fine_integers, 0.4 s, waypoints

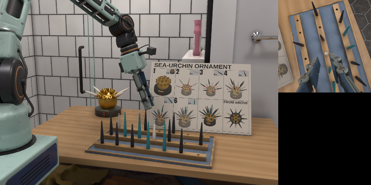R 458 -266 159, -3 -35 -94, -100 7 0, 26. Base. Camera -542 -450 425, 95 21 -22, 21 -98 0
45820,-26571,15912,19552,-20892,3460,2578,0,0,0

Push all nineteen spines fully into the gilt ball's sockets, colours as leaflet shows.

45558,-28174,7172,19451,-20970,3439,2578,-5,3,4
